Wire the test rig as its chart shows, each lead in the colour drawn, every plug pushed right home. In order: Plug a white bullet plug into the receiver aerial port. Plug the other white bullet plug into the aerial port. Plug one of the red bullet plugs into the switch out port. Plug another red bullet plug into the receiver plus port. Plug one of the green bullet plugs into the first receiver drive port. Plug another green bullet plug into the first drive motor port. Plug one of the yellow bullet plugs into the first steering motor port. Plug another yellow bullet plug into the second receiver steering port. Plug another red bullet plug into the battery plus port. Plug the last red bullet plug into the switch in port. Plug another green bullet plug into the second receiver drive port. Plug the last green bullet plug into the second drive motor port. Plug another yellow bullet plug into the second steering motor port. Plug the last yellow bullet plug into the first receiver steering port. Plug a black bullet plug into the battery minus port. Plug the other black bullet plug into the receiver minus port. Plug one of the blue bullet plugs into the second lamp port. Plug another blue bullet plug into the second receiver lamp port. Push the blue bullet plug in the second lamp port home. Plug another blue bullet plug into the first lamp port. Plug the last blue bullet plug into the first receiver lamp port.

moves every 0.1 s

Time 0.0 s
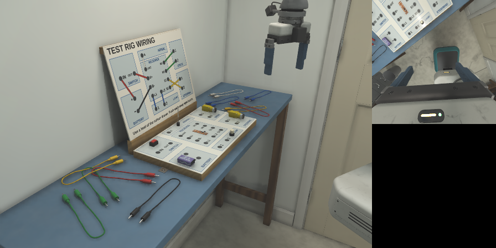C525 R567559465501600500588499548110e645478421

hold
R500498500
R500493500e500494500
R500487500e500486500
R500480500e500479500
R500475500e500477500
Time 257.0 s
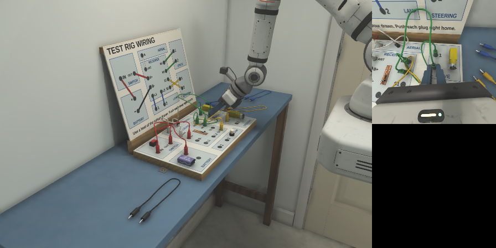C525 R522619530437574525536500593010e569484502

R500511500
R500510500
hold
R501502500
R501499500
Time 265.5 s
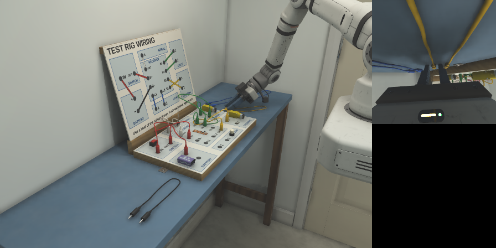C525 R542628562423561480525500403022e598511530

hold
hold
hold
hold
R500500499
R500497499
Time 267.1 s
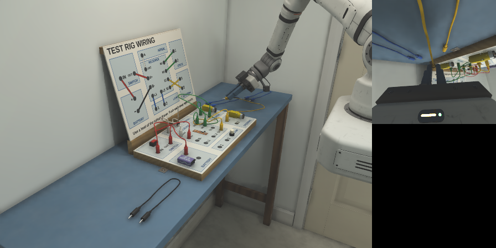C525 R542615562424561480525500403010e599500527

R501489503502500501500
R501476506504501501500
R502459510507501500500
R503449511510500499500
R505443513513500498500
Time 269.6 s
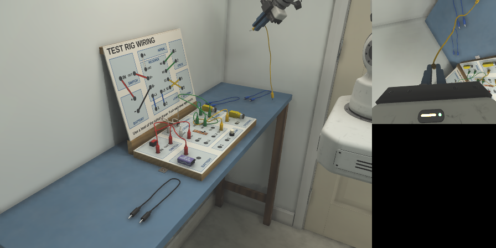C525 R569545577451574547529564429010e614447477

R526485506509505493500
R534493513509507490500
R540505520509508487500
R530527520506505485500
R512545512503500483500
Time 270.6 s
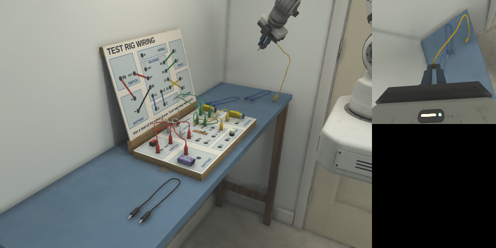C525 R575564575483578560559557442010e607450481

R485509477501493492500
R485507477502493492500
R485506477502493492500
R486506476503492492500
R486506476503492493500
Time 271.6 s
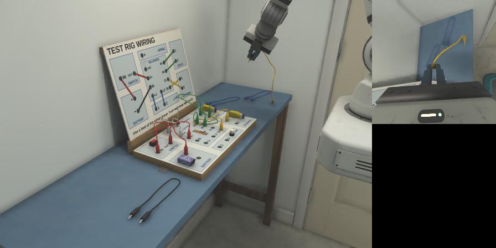C525 R561570552487576563584542466010e598448473

R489505479503492493500
R489506478503492493500
R488506479503492493500
R489506479503492493500
R489507479503492494500
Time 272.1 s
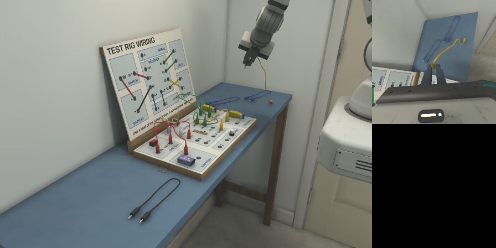C525 R555573541488575566592533480010e594448469

R490508479503491494500
R490508479503491494500
R490510479503492493500
R490513479502492493500
R490514479502491493500
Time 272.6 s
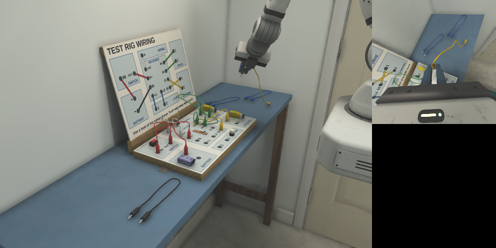C525 R550578531487573567597522495010e587450467

R491517478501491493500
R490527473500490490500
R490540470499489488500
R492551472498490487500
R496555478497492488500
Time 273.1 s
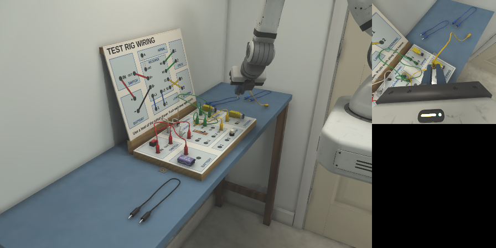C525 R545597518489576564599504512010e571459469

R499551486497495493500
R500543492498498497500
R500532496
R500521499
R500511500
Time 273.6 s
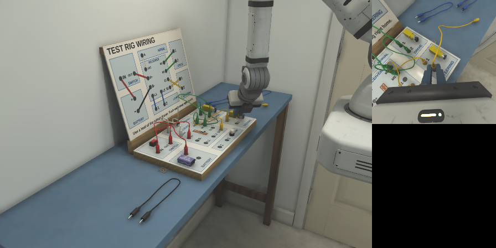C525 R545614515491578562599500515010e556475475

hold
hold
hold
hold
hold
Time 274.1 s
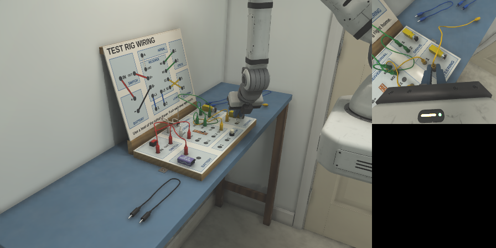C525 R545614515491578562599500515010e555476475

hold
hold
hold
hold
hold
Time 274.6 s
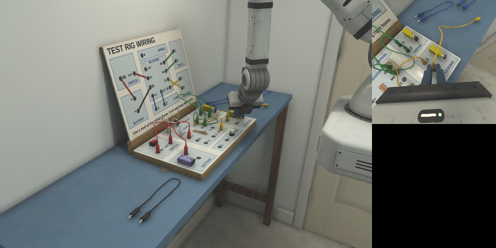C525 R545614515491578562599500515010e555476475

hold
hold
hold
hold
hold
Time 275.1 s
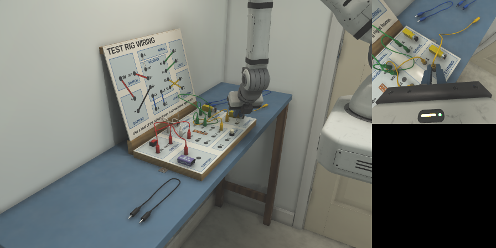C525 R545614515491578562599500515010e555476475

hold
hold
hold
hold
hold
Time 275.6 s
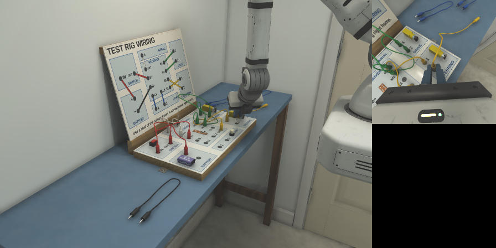C525 R545614515491578562599500515010e555476475

hold
R501503498
R501505497
R500507497
R500506499
R500505500
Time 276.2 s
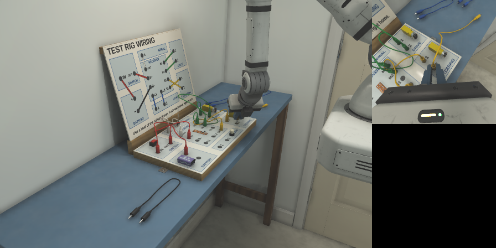C525 R545617514491578562599500515010e553478476

R500504500
R500504500
R500504500
hold
R500502500
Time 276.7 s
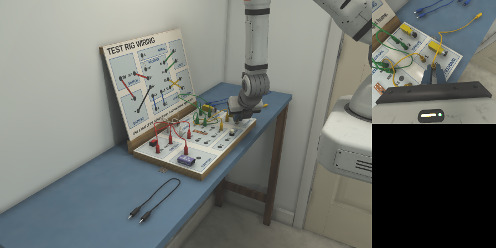C525 R545618514491578562599500515010e552480476

hold
hold
hold
R500504500
R500508500
R500511500
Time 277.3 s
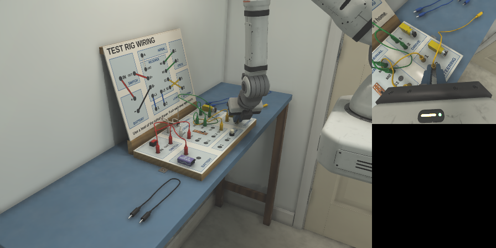C525 R545620514491578562599500515010e551481477

R500512500
hold
hold
R500504499
R500501499
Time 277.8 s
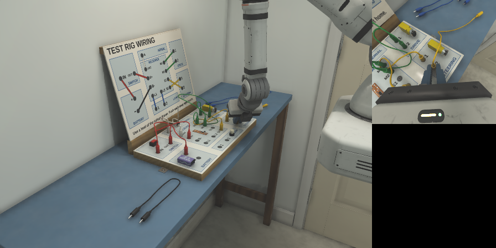C525 R545621514491577563599500515010e550483477

R500500499
hold
hold
R500500499499500500515
R500500499499500500512
hold
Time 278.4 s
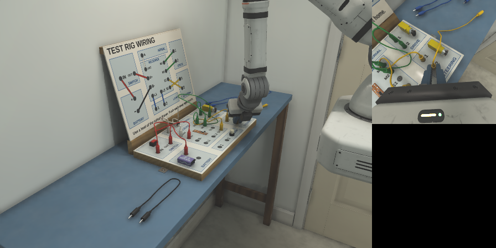C525 R545621514491578562599500515012e551482477

R500500499500500500500
hold
hold
R501495496
R502487489
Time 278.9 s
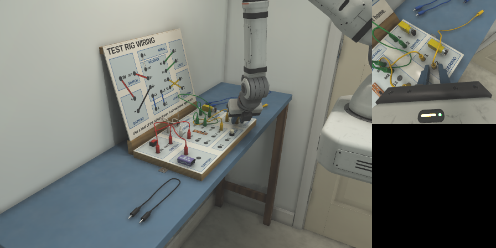C525 R545620514491578562599500514022e551482477

R503475479
R504464470500499500500
R503457475499497502500
R498453491498493504500
R493460509497490505500
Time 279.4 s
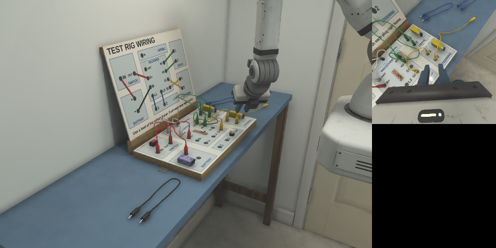C525 R546603504486578561598502519022e562464464

R491473518497489503500
R492484519497489500500
R492488520497489499500
R495489520498489499500
R500492519498489498500
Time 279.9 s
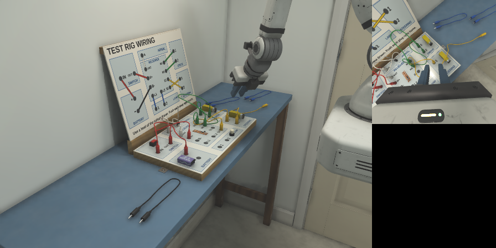C525 R542593513474581553593505537022e577456469

R502495518498489496500
R503496518498489496500
R504496518499489496500
R506497516499490495500
R506498515499490495500
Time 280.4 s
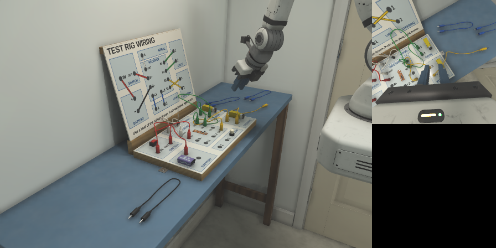C525 R544591522471584545584500554022e584454474

R506498515499490495500
R507499514500490495500
R507499513500491494500
R507500512500491494500
R507499513500491495500
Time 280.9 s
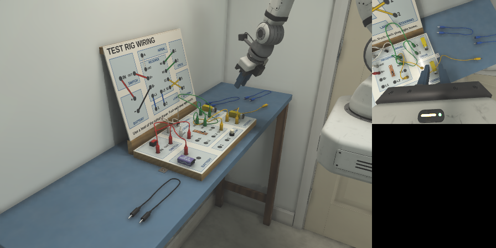C525 R547590528472587539574493567022e588454477

R507499512500491495500
R507500511500491494500
R507500511501491494500
R507500511501491494500
R508500512501490493500
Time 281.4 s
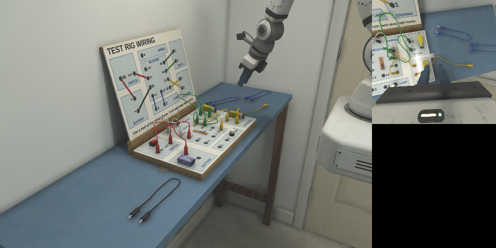C525 R551590534474590535561487578022e591454480

R509500514500488492500
R510500515501486491500
R511500517501485489500
R512500517502484488500
R512500518502484487500
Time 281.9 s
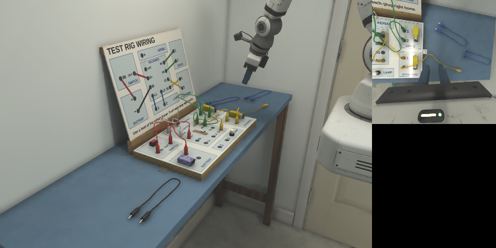C525 R556591542481593531537478590022e592456484

R512500518503484487500
R511500518502484487500
R511501517502484486500
R511502516502485486500
R511503515502485486500
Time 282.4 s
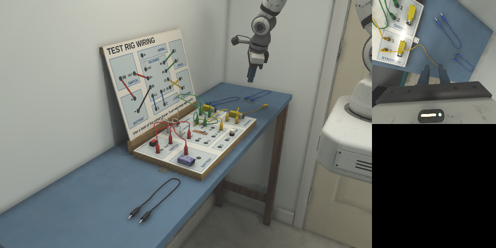C525 R562591550495595531504470595022e592458488

R511504515501485486500
R511505515501485485500
R510507513501486485500
R509508512501486485500
R509508511500486485500
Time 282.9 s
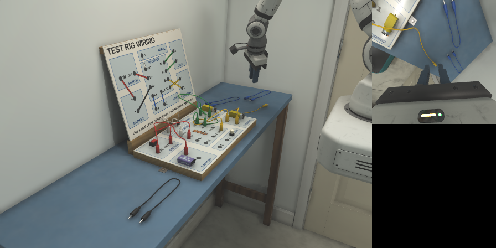C525 R567594557511594532473472592022e589463493

R510509511500486485500
R510511510500486484500
R509513508500486485500
R507512507499488487500
R506511505499491490500
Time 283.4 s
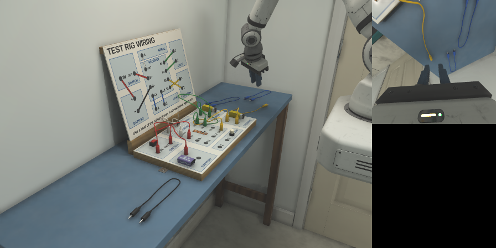C525 R571600562526590535446483582022e584469498

R506511504499493491500
R506512504499493492500
R507518505499493490500
R510524505498493489500
R509525505498495491500
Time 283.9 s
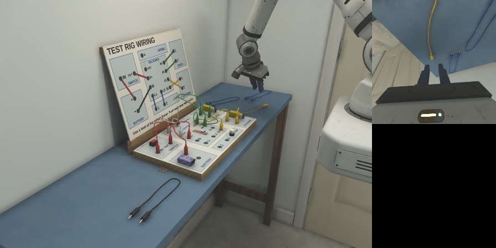C525 R575608564536586537434496575022e579477503

R507519504498497495500
R504510502
hold
R500500500
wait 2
R504503503502500498500
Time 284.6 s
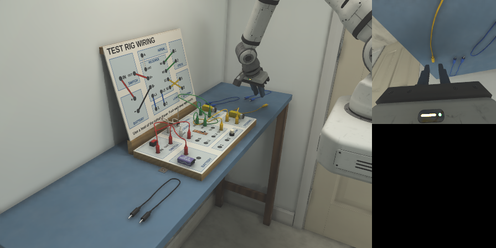C525 R577613565539585536432500573022e578482506

R508507506505500495500
R511510508507501492500
R510509507509501491500
R509509507510500490500
R509510506510500490500
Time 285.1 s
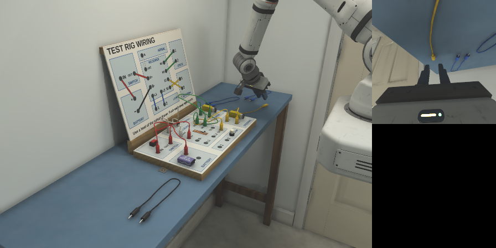C525 R581617568549574545433500574022e574489509

R511515508509500489500
R512520509509501490500
R509521507506500494500
R505517504
R503512501
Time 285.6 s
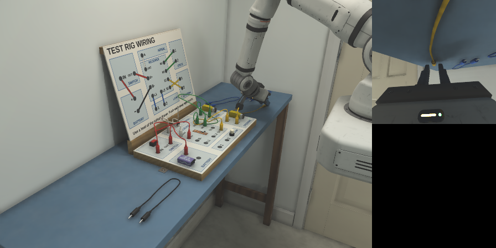C525 R586626572558562553433500574022e570502514

R501509501500500500500
hold
hold
R500502500500500500478
hold
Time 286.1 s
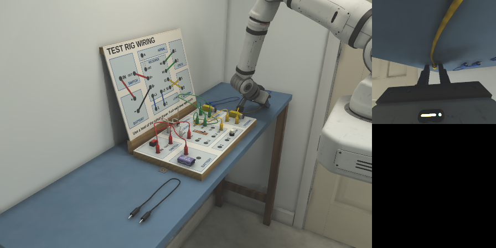C525 R586627572559561553433500574022e569504515

hold
hold
hold
R499499501
R499494501
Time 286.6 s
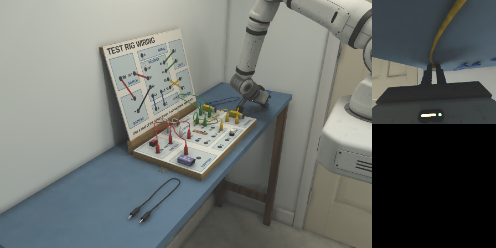C525 R586627572559561553433500574010e569504514

R500485501
R501476500
R500472500
R500474500
R500483500
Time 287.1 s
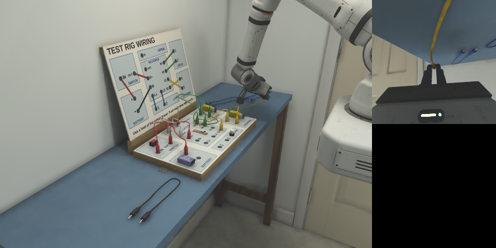C525 R586617572558561553433500574010e572495511

hold
hold
R500500500
hold
hold
R496489497500499502500
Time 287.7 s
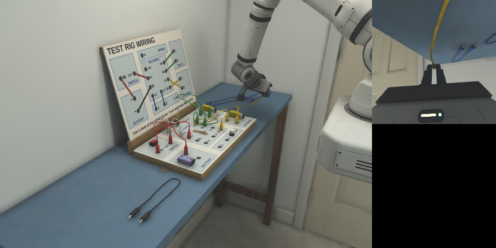C525 R586615572559561553433500574010e572494511

R493479493501498503500
R491472490501497506500
R491475489500497509500
R491475491500498511500
R491476490500498511500
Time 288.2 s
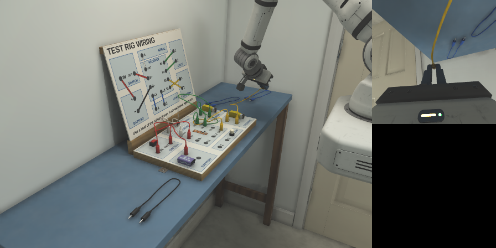C525 R582604568549567556430491571010e576480503

R490480490500498511500
R490485489499498511500
R490488490498498512500
R489488489498498512500
R489490488498498512500
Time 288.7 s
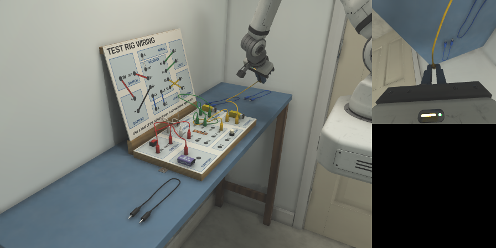C525 R577596563533576557431478569010e582468495

R488492487497498511500
R487493487497497511500
R487493487497497511500
R487495486496498511500
R487497486495498511500
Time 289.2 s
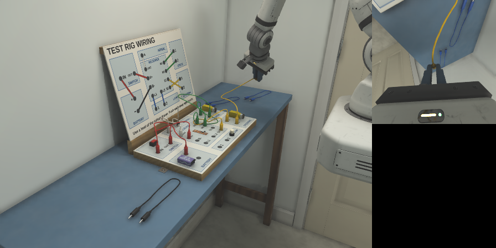C525 R570592556515583554433468567010e586461489

R486498486494498511500
R486498485494498511500
R486498485494499511500
R485499484494499511500
R485500484493498511500
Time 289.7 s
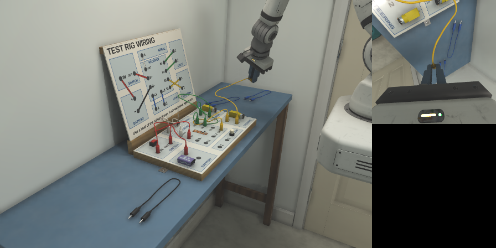C525 R563592549497589546438463569010e589458485

R485500485493498510500
R486500485493498510500
R486500484492499509500
R486500484492498509500
R485499484492498509500
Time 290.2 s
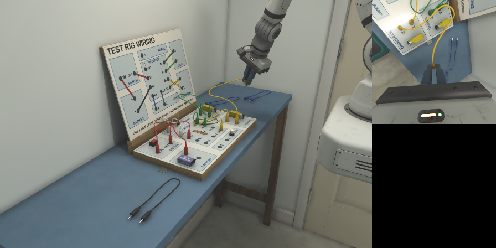C525 R555592541481592534443461572010e591456484

R485500485491498509500
R485500485491499509500
R486500485490499508500
R486499484490499508500
R486499484490498507500
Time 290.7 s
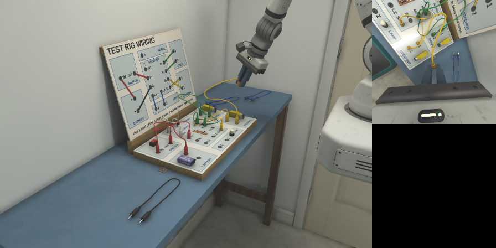C525 R548592533467592519446465577010e592456484

R486500484490498507500
R485500485490498507500
R486500485490498507500
R486500485490498506500
R486501485489498506500
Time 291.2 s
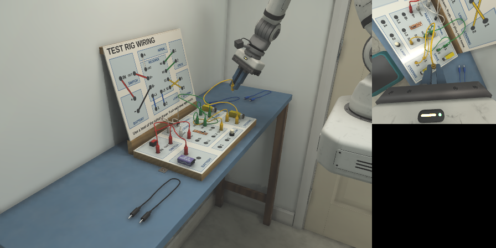C525 R541592526456590503448472580010e591458486

R486501485489498505500
R486501485489498505500
R485502484489497504500
R485504483488496504500
R484505482488496504500
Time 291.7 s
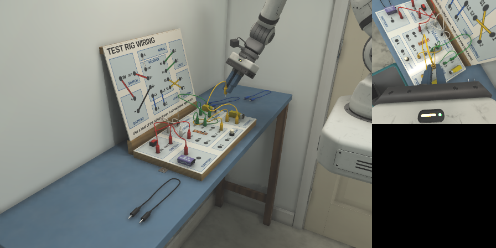C525 R533593518449585484446483582010e587462490

R483507481488496503500
R479519477487494501500
R476532474487492500500
R481541480491494499500
R490540489496498500500
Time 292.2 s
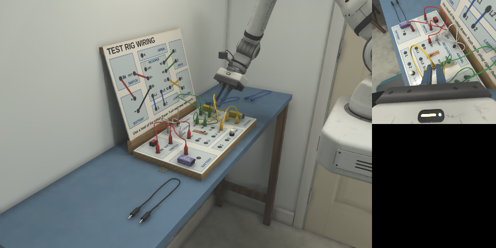C525 R523605507451578462438499578010e576474498

R498531496
R500521499
R500511501
hold
hold
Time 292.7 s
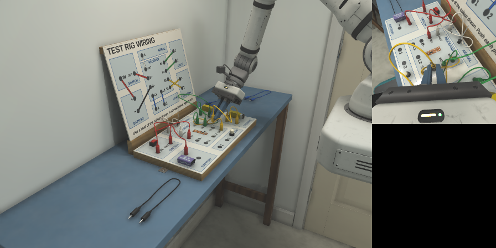C525 R522615506450578461438499579010e572482502

hold
hold
R500502499
R501505499
R501506499
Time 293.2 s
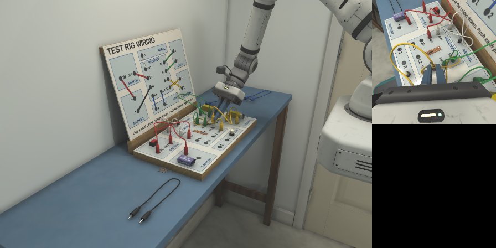C525 R522615506450578461438499579010e572483503

R500506500
R500505500
R500505500
R500504500
R500504500
